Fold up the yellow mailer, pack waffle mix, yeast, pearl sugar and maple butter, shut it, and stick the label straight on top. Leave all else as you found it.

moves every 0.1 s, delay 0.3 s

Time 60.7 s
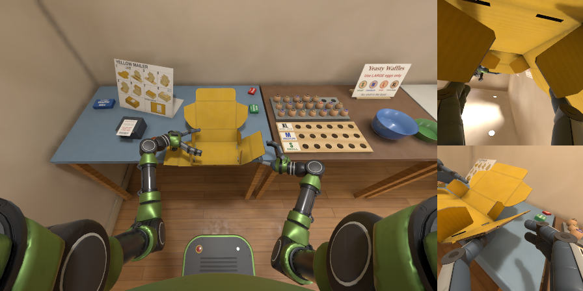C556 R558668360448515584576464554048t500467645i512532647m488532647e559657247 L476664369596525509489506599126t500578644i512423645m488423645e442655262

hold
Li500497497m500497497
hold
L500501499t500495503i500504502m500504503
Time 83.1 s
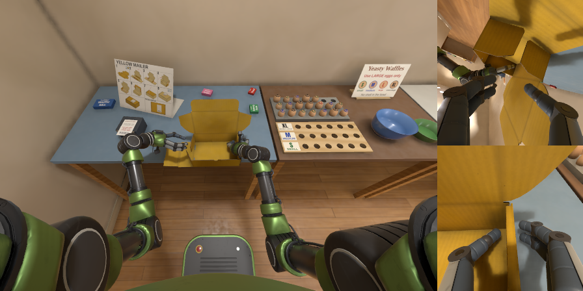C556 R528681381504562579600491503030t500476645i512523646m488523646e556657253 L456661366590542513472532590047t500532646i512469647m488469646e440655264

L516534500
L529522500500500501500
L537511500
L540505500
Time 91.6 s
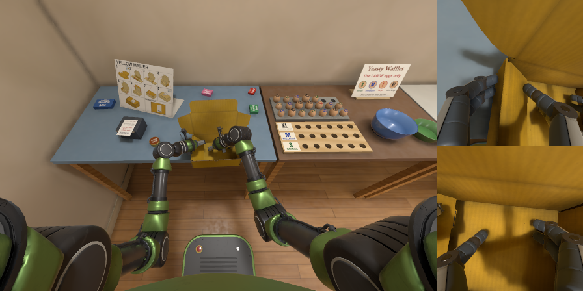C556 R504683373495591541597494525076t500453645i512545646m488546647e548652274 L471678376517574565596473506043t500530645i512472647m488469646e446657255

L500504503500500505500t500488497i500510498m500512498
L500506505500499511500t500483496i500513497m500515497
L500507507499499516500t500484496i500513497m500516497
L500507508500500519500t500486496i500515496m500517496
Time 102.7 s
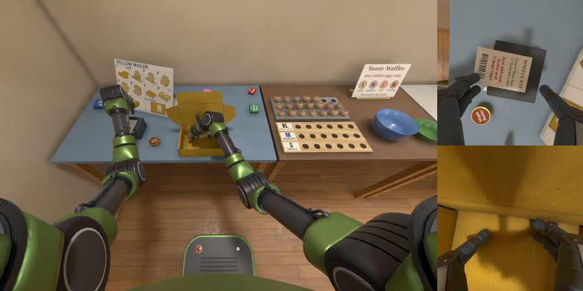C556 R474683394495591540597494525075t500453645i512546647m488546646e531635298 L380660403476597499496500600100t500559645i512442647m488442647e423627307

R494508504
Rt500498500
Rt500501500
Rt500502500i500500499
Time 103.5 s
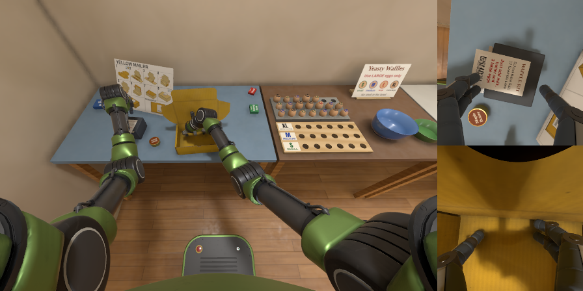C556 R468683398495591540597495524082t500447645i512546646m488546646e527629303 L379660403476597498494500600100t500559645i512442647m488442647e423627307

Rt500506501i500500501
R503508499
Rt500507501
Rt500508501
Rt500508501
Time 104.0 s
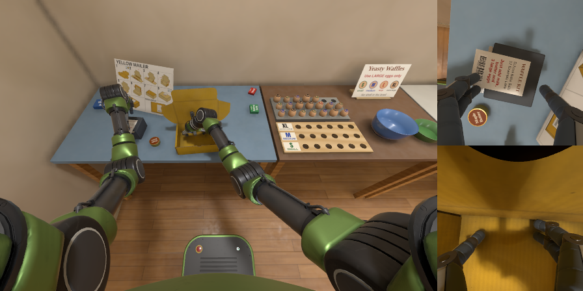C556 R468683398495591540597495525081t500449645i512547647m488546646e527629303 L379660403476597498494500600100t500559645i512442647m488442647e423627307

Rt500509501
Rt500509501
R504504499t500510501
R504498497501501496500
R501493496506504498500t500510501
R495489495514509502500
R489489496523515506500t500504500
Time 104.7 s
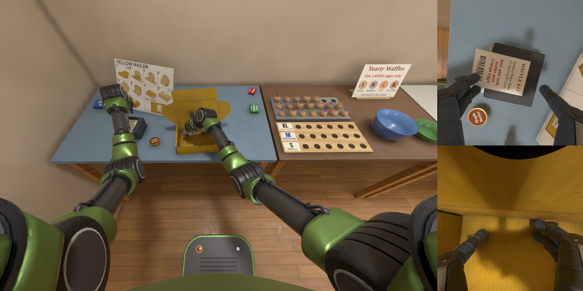C556 R468683398495591540597494524076t500453646i512546647m488546646e527629302 L379660403476597498494500600100t500559645i512442647m488442647e423627307

R485491497529518509500t500497499
R488495498525515508500t500494499
R493497499t500494499
R498498500508504503500
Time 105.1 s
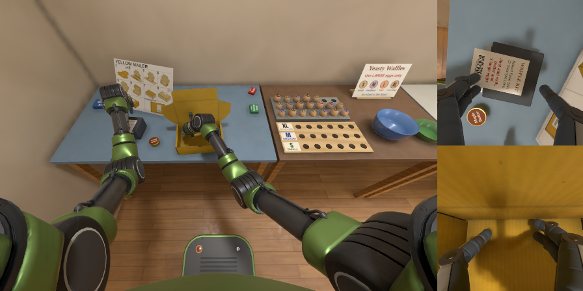C556 R466681397498585553599494513069t500460646i512546647m488546646e528635295 L379660402476597498494500600100t500559645i512442647m488442647e423627306

Rt500498500
hold
hold
hold
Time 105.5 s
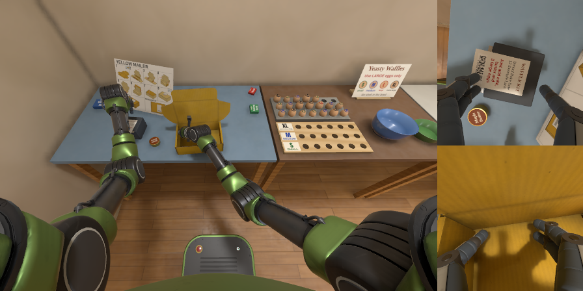C556 R463680397499574568600499502075t500454645i512546647m488546646e529641287 L379660402476597498494500600100t500559645i512442647m488442647e423627307

R495499503501502501500 L501498497
R489500507502504501500 L501497496
R484500511502505501500
R483500512
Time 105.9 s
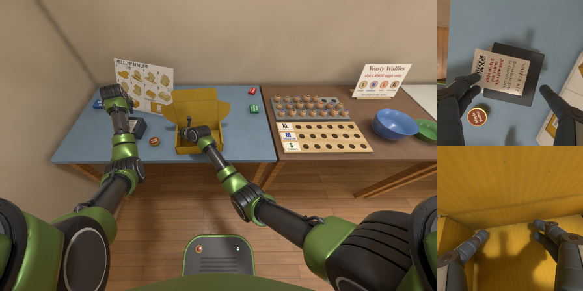C556 R463680398499573568600499502076t500453645i512546647m488546646e528641287 L379660402476597498494500600100t500559645i512442647m488442647e423627307

R483499512501504501500 L501499498
R483499512501503500500
R483499511500504500500
R483498512500504500500
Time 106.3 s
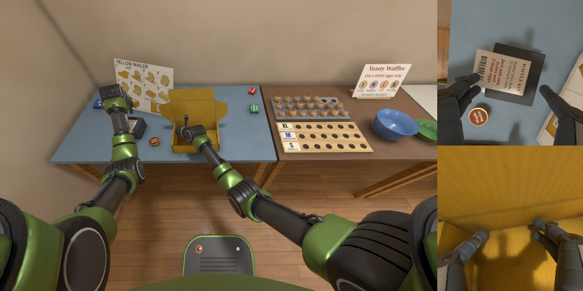C556 R459680401502572569600500498076t500453645i512546647m488546646e525638290 L379660402476597498494500600100t500559645i512442647m488442647e423627306

R483498512
R485497509500503500500
R498493497
R512486485
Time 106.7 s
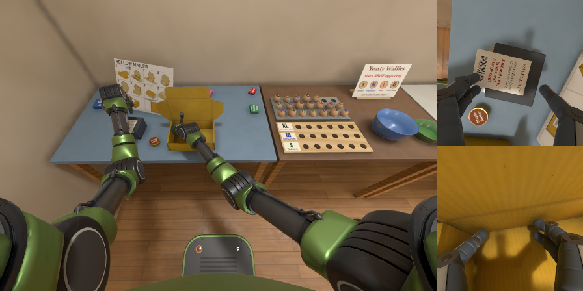C556 R452680406505572569600500493076t500453645i512546647m488546646e518630296 L380660402476597498494500600100t500559645i512442647m488442647e423628306

R517473482
R514458487
R510441492501502500500
R511430494502503500500
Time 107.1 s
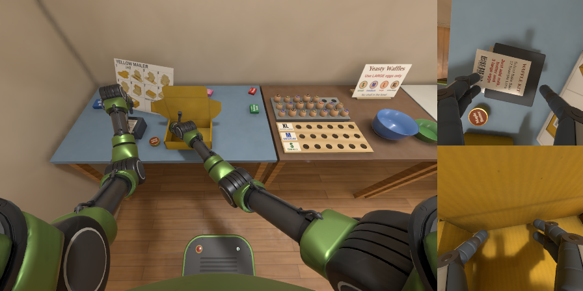C556 R453678404506572569600500492076t500453645i512546647m488546646e518630295 L380660402476597498494500600100t500559645i512442647m488442647e424628306

R523428489503504500500
R538432483503505499500
R556448476504506499500
R568464471504507499500
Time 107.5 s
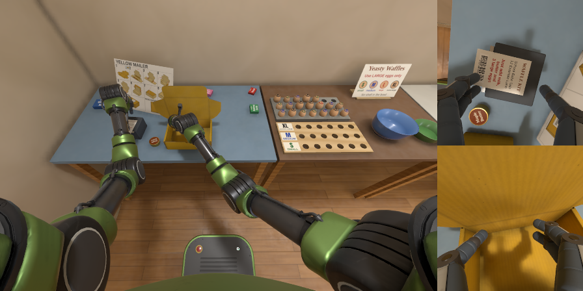C556 R457657401507571570599500489076t500453646i512546647m488546646e521634292 L380660402476597498494500600100t500559645i512442647m488442647e423628306

R577480468505508499500
R580490466505508499500
R581495465505508499500
R582497465505509498500
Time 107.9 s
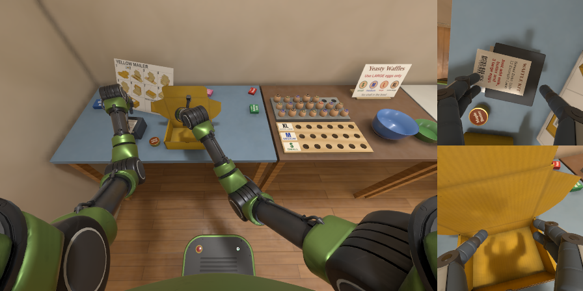C556 R472644395511568572599500484076t500453646i512546647m488546646e526640287 L380660402476597498494500600100t500559645i512442647m488442647e423628306

R582498465506509498500
R582499465506510498500
R582499465506510499500
R582498465506510499500
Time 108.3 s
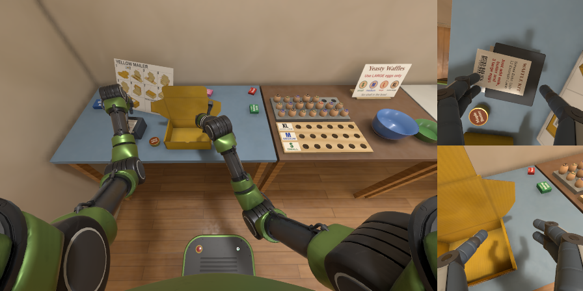C556 R500642383519564575597501475076t500453646i512546647m488546646e542651272 L379660402476597498494500600100t500559645i512442647m488442647e423627306

R581498465506510499500
R581498465506510498500
R581498465506511498500
R581498465506511498500
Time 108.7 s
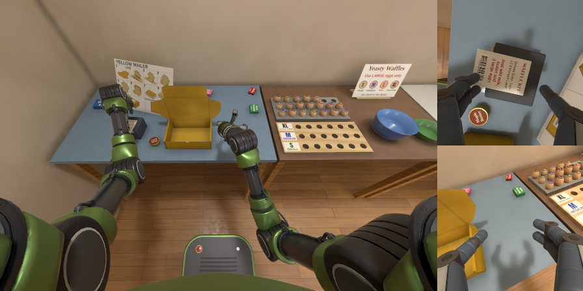C556 R526642373527559576594502465076t500453646i512546647m488546646e552656256 L379660402476597498494500600100t500559645i512442647m488442647e423627306

R580498465506510498500
R580498466506510498500
R580498466506510499500
R580498466506510499500
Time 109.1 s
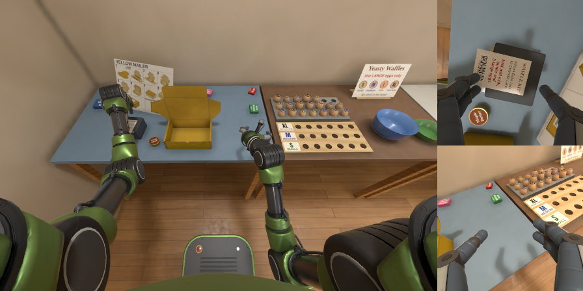C556 R548641364535554576590503457076t500453646i512546647m488546646e557657244 L379660402476597498494500600100t500559645i512442647m488442647e423627306

R581498465506509499500
R581498465506509498500
R581497465505508498500
R580497465505508499500
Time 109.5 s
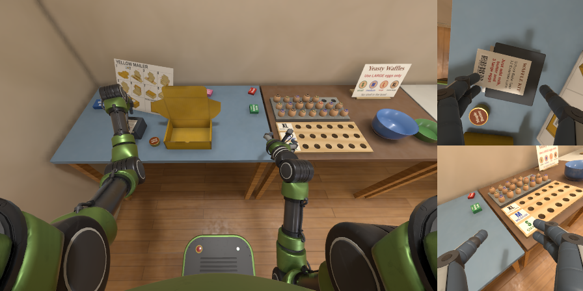C556 R573641354543549576585505448076t500453646i512546647m488546646e556656229 L379660402476597498494500600100t500559645i512442647m488442647e423627307

R580497466505508499500
R579498466504507499500
R572498469503506499500
R560498474502505499500
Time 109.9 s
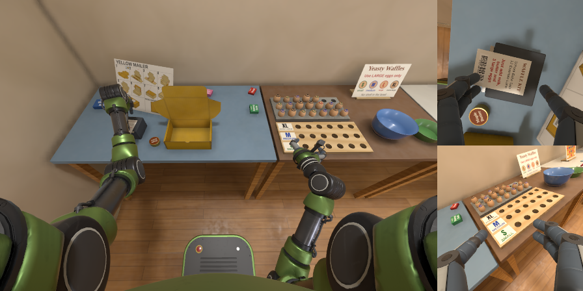C556 R598640344550544575581507442076t500453646i512546647m488546646e548655224 L379660402476597498494500600100t500559645i512442647m488442647e423627307

R540498482
hold
R509499495
hold
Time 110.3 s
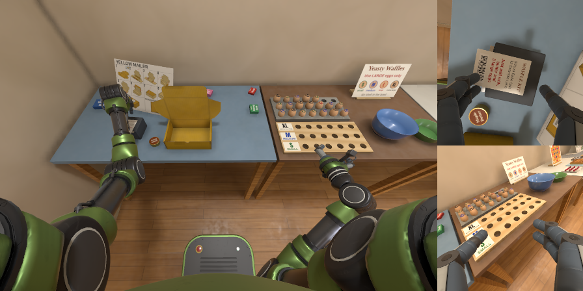C556 R621639334555541573577509437076t500453646i512546647m488546646e545656233 L379660402476597498494500600100t500559645i512442647m488442647e423627307

hold
hold
hold
hold
L500498498
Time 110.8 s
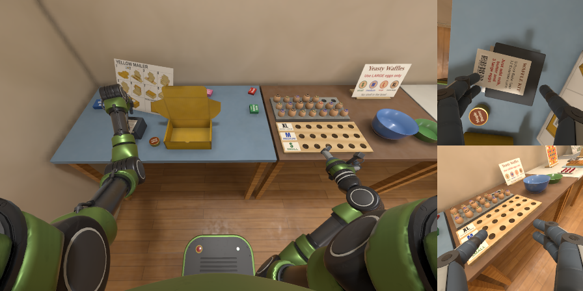C556 R624639333555541572577508437076t500453646i512546647m488546646e546656234 L379660402476597498494500600100t500559645i512442647m488442647e423627307

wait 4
B502502500
B506507500
B513515500
B520523500
L497502501500500499500 B527530501
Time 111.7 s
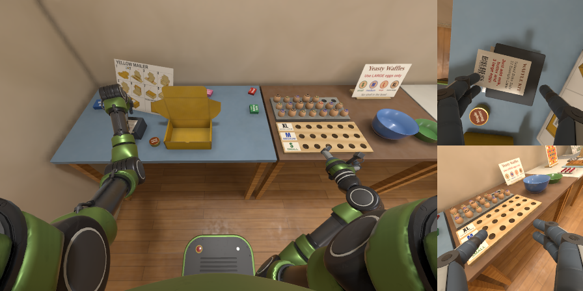C556 R623639333555541573577508437076t500453646i512546647m488546646e545656234 L379659402475597499494500600100t500559645i512442647m488442647e423628307

B532536501
B537541501
B541546500
R500499498501500500500 B543549500
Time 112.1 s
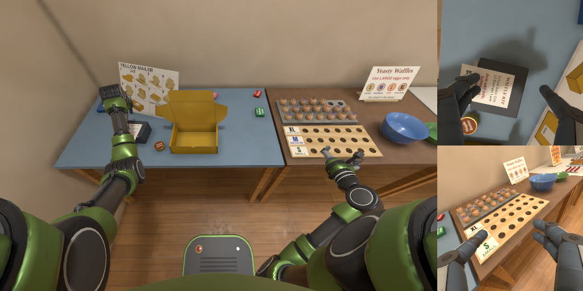C556 R623639334555541573577508437076t500453646i512546647m488546646e545656234 L379659402476597499494500600100t500559645i512442647m488442647e422627307

B545550501
B545551501
B545551501
B543549500
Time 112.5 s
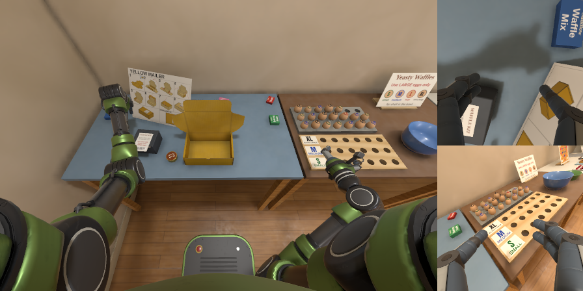C556 R623639333555541573577508437076t500453646i512546647m488546646e548656231 L379659402476597499494500600100t500559645i512442647m488442647e425627304

B541546501
B537542501
B533536501
B527530500
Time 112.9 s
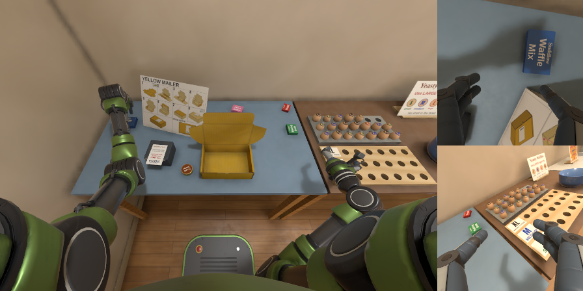C556 R624639333555540573577509437076t500453646i512546647m488546646e548656231 L379660402476597498494500600100t500559645i512442647m488442647e426627304

B521523500
B514516500
B507508500
R502500498
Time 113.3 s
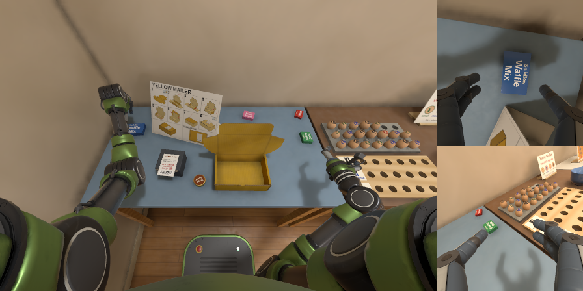C556 R624639332555540573577509437076t500453646i512546647m488546646e548656231 L380660401476597498494500600100t500559645i512442647m488442647e425628304

hold
hold
hold
hold
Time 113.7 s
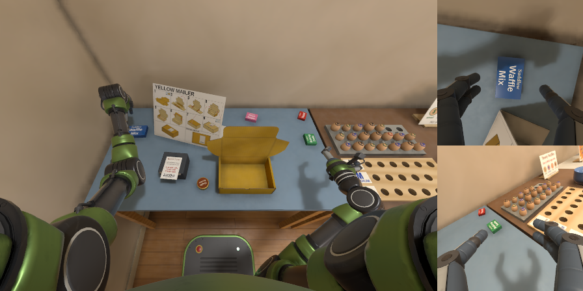C556 R624639333555540573577509437076t500453646i512546647m488546646e546656233 L380659401476597499494500600100t500559645i512442647m488442647e423628306

hold
hold
hold
L501500499t500499500i500501500
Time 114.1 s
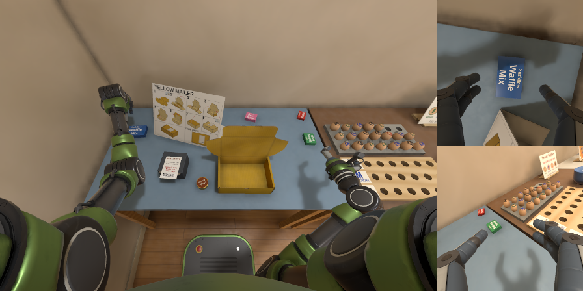C556 R624639333555540573577509437076t500453646i512546647m488546646e546656233 L379660402476597499494500600100t500559645i512442647m488442647e423627306

L500510499t500495500i500505500m500504500
L499522500
L498536499t500495500i500505500m500504500
L498544500t500495500i500505500m500504500
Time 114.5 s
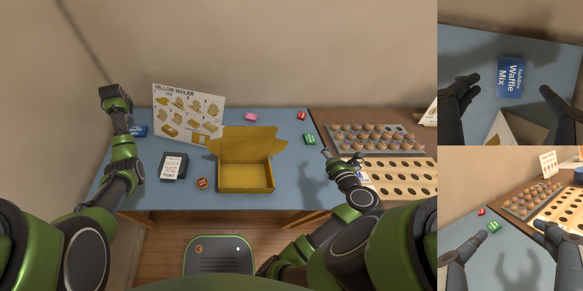C556 R623639333555540573577509437076t500453646i512546647m488546646e545656234 L379660402476597499494500600097t500558645i512444647m488443647e423628307

L499545499t500495500i500505500m500504500
L500542499t500495500i500505500m500504500
L500536499t500495500i500505500m500504500
L500529499t500495500i500505500m500505500
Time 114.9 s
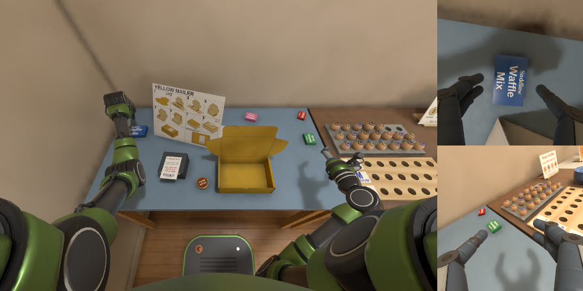C556 R623639333555540573577509437076t500453646i512546647m488546646e545656234 L379671402476597498494500600087t500552645i512449646m488448647e423629305

L500518499t500495500i500505500m500505500
Lt500495500i500505500m500505500
Lt500499500i500501500m500505500
Lm500505500
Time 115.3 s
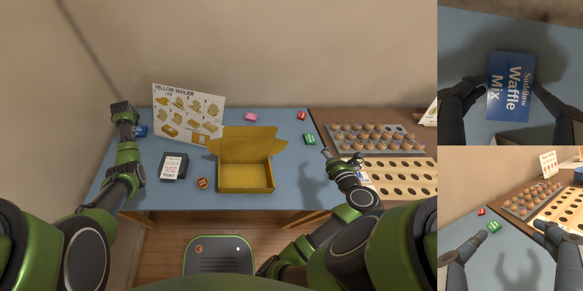C556 R623639333555540573577509437076t500453646i512546647m488546646e545656234 L378682402476597498494500600075t500546645i512455646m488453647e423630304

Lt500497500i500503500m500501500
Lt500492500i500505500m500503500
Lt500489499i500508500m500506500
hold
L501497499i500508500m500507500
L500485499
L500468498i500509500
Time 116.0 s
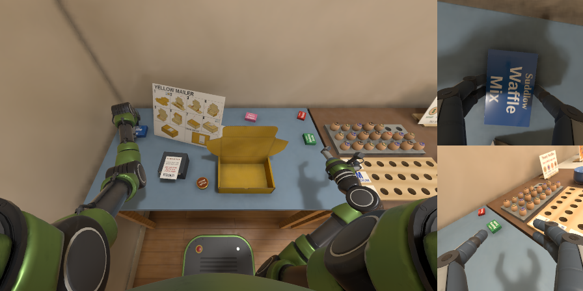C556 R623639333555540573577509437076t500453646i512546647m488546646e545656234 L378683402476597499494500600070t500543645i512456646m488456647e423630304

L500447496501501500500
L501434489500503500500
L504435471500508500500
L509445453500512500500
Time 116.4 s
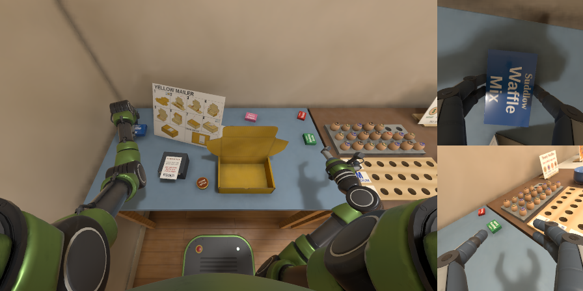C556 R624639333555540573577509437076t500453646i512546647m488546646e546656233 L379676402476597499495500600070t500543645i512456647m488456647e423630304

L525464440500516500500
L542479436500518500500
L558491439499520500500
L568496444499522500500
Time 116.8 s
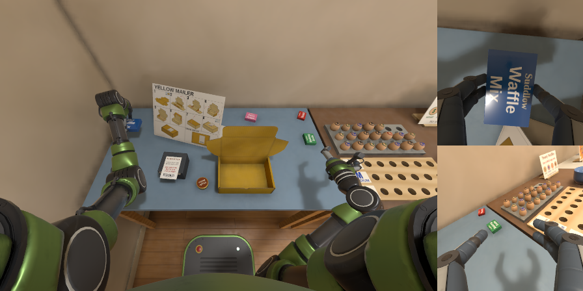C556 R623639333555540573577509437076t500453646i512546647m488546646e545656233 L381659391476597502505499600070t500543645i512456647m488456647e424636297

L573499448499524500500
L575499450499525500500
L576500451499526499500
L576500451499527499500
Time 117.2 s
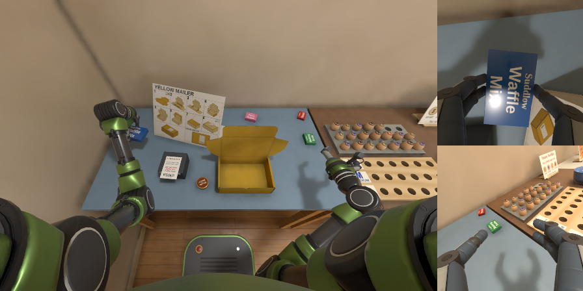C556 R623639333555540573577509437076t500453646i512546647m488546646e545656234 L400656374476597508527499596070t500543645i512456647m488456647e432647283

L576500451499528499500
L576500451499529499500
L576500452499529499500
L575500452499529499500
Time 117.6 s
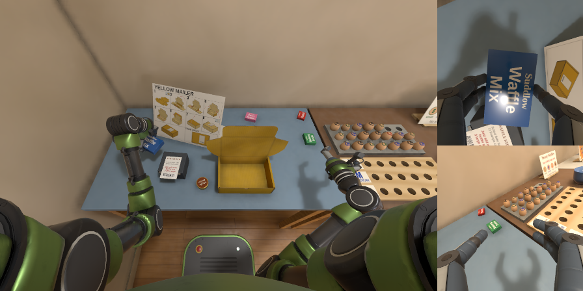C556 R623639333555540573577509437076t500453646i512546647m488546646e545656234 L420656361479597513550500587070t500543645i512456647m488456647e439652272

L575500452500529499500
L576500453500529499500
L578500456500528499500
L580500461499527500500
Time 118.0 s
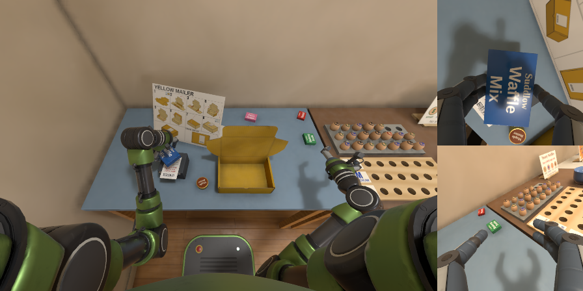C556 R623639333555540573577509437076t500453646i512546647m488546646e545656234 L447656345484597519577500564070t500543645i512456647m488456647e446656256

L582500468499526500500
L585500476499526499500
L586501485499524499500
L588501493499523499500
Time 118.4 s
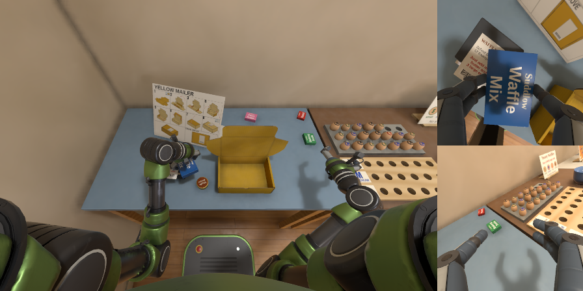C556 R623639334555540573577509437076t500453646i512546647m488546646e545656234 L471656333490597523592501539070t500543645i512456647m488456647e448657249

L589500499500521499500
L588500503500519499500
L579499504500515499500
L566499504500512499500
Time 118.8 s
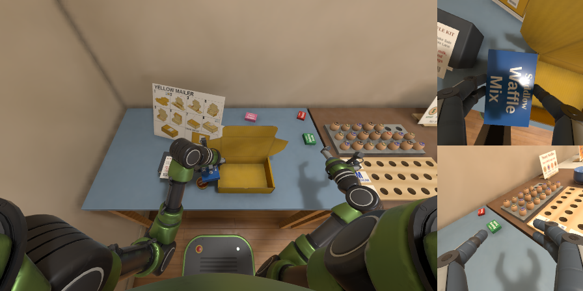C556 R623639334555540573577509437076t500453646i512546647m488546646e545656234 L498656330495597524599501515070t500543645i512456647m488456647e453657254

L544499502
hold
hold
L503499499
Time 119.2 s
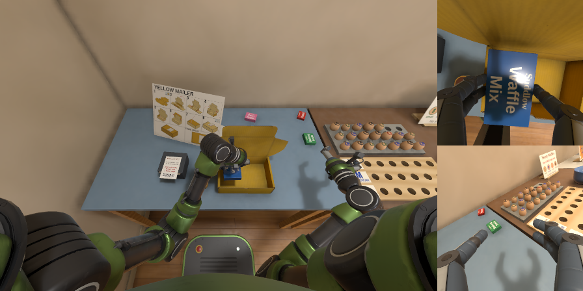C556 R623639333555541573577509437076t500453646i512546647m488546646e545656234 L520656332499597525600501501070t500543645i512456647m488456647e461654262

hold
L500499499500500499500
hold
hold
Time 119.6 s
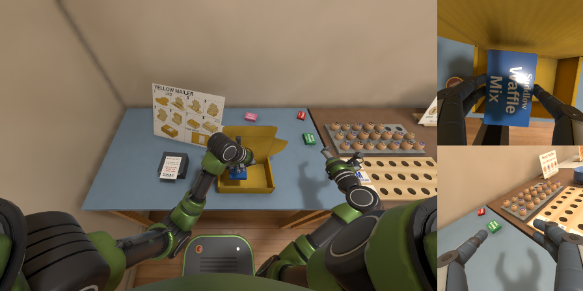C556 R623639333555540573577509437076t500453646i512546647m488546646e545656234 L522656332500597525600500500070t500543645i512456647m488456647e463654263

L499511499
L499524499
L500540498
L500549499
L499551498
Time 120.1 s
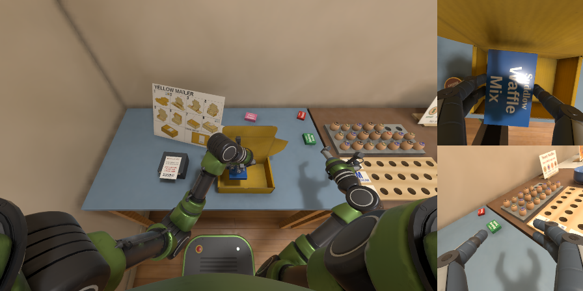C556 R623639333555541573577509437076t500453646i512546647m488546646e545656234 L522658332500597524600500500070t500543645i512456647m488456647e462654263

L499547499
L499539499
L499530499
L499519498
